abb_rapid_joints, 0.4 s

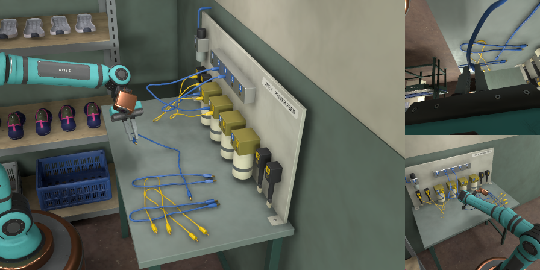R joints -6 -12 118 -42 78 100, 531 -95 137, 7 -65 -76, 99 11 0, 11. Camera 278 -1407 983, 31 79 -53, 93 -35 2
MoveAbsJ [-6.1,-12.5,117.9,-41.6,78.3,100.1], vmax, fine, tool0;
g_MoveTo 11.2;

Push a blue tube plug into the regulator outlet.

MoveAbsJ [-22.7,-15.3,115.8,-41.1,83.9,99.0], vmax, fine, tool0;
g_MoveTo 0.3;
